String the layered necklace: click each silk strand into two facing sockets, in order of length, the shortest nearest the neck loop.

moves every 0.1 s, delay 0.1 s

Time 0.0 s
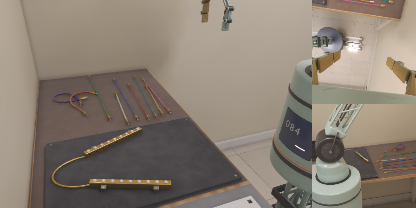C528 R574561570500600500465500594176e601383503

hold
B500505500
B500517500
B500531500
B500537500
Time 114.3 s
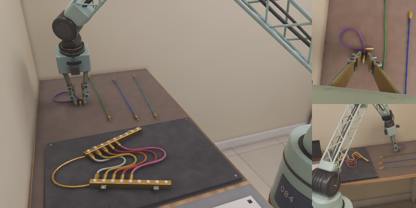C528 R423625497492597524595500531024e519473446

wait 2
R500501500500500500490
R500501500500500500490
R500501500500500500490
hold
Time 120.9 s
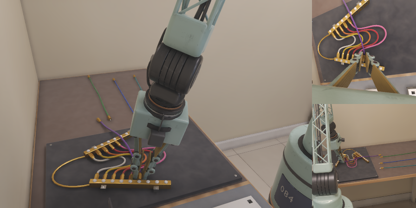C528 R496622385478596517597522499011e561433383

R499500493
R500500498
R500500502
R500500503
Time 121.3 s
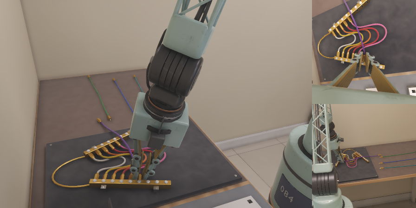C528 R496622384478596516597522500011e561433384

hold
hold
R500499497
R500499494
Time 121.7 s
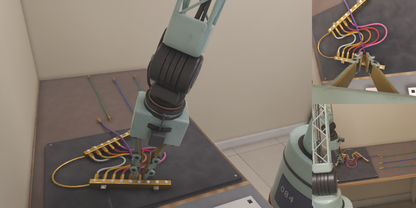C528 R496622385478596515597523500011e561432384

R500499496
R500500499499499501510
R500500500498499500505
R500500500
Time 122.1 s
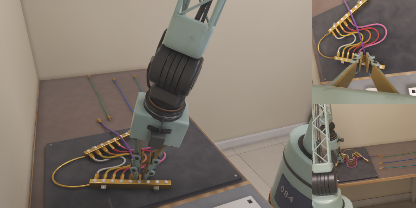C528 R496622384477596516597523500014e562432384

R499500500499500500500
hold
hold
R500499500
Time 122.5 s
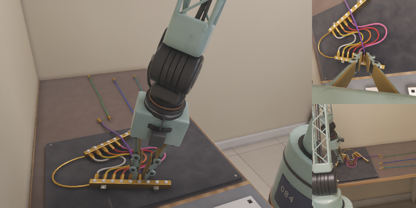C528 R496622384478596515597523500016e562432384

R502493499
R503484498500499499530
R503473501500497499500
R501469504499496498500
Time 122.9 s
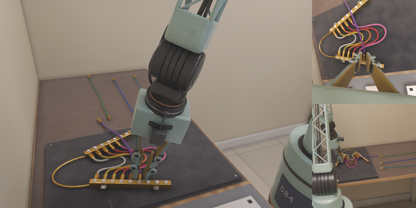C528 R497617384478596515598522501021e568429386

R499476509499496497500
R494487512499495497500
R487496522499493497500
R482498532498492497500
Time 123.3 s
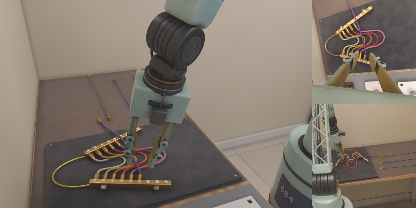C528 R496609388480597512598519508046e572426392

R476500539498491496500
R475500543498490496500
R473500546499490496500
R471500549499489496500
